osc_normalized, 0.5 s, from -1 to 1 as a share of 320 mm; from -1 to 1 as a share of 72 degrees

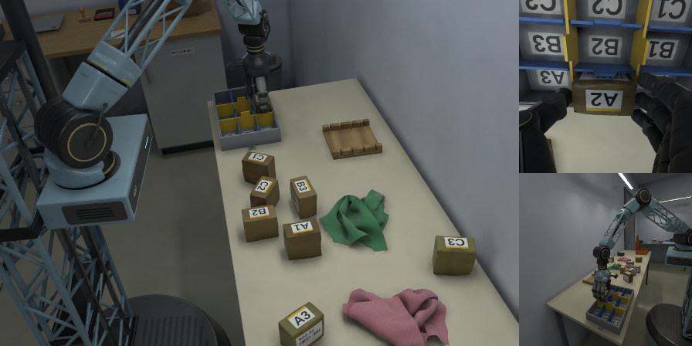R 484 614 91, -1 2 -100, -12 99 2, 88, tips 0 -59 176, 30 52 178, 0 53 178, -30 52 178. Camera 502 -1017 1019, -3 79 -61, 100 -4 -9

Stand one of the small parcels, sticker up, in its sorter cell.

[-0.002, 0.001, 0.006, 0.000, 0.000, 0.000, -0.18, 0.000, -0.020, 0.000, 0.000, 0.013, 0.000, 0.000, 0.013, 0.000, 0.000, 0.014, 0.000]
